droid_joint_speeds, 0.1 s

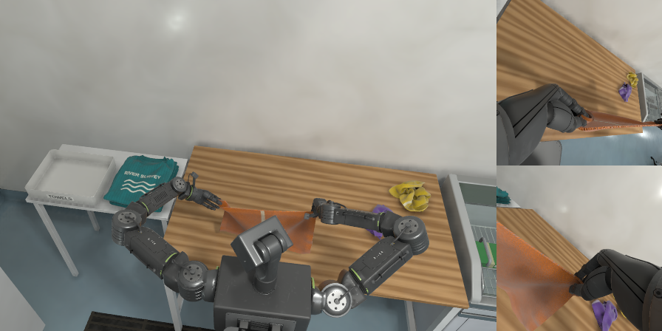R joints 126 51 -137 124 47 -46 91, 524 -200 328, 14 9 -99, 99 7 14, 0, tips 13 31 105, 19 42 106, 2 37 105, -10 38 102, -23 73 92. L joints 91 63 -107 89 144 -47 45, 534 186 325, -26 -93 -24, -71 2 70, 0, tips 10 -35 104, 19 -41 105, 4 -43 106, -11 -38 102, -24 -40 92. Torso joints 850. Base. Camera -517 -1 1651, 69 5 -72, 11 -99 3

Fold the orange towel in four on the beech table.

[0.00, 0.00, 0.00, 0.00, 0.00, 0.00, 0.00, 1.00, 0.000, 0.000, 0.000, 0.000, 0.000, 0.000, 0.000, 0.000, 0.000, 0.000, 0.000, 0.000, 0.000, 0.000, 0.000, 0.00, 0.00, 0.00, 0.00, 0.00, 0.00, 0.00, 1.00, 0.000, 0.000, 0.000, 0.000, 0.000, 0.000, 0.000, 0.000, 0.000, 0.000, 0.000, 0.000, 0.000, 0.000, 0.000, 0.000, 0.000, 0.000, 0.00]
